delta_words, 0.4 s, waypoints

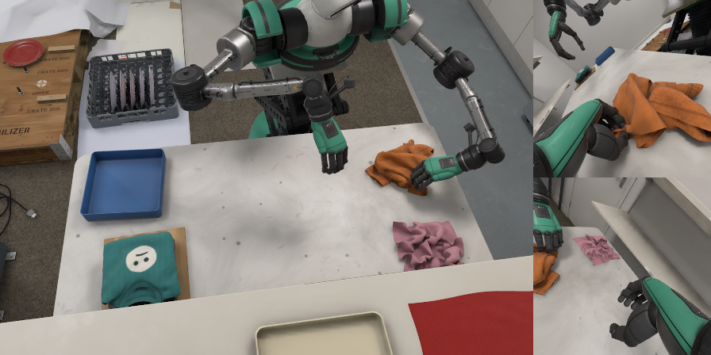R 191 907 634, 0 100 0, 49 0 -87, 40, tips 15 20 124, 21 74 125, 4 74 125, -13 75 121, -28 77 109. L 507 1075 673, -17 99 0, 99 17 3, 2, tips 17 -45 119, 21 -60 123, 4 -63 123, -12 -63 121, -28 -65 109. Base. Camera 1093, 1 85 53, 100 -2 0

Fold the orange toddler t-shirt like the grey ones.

R right 0 tipaway 0t500500500r500500500l500500500 L left 2 down 2 tipaway 0 close 1t501491496i499510497m500505499r500504500l500504500 B500500500
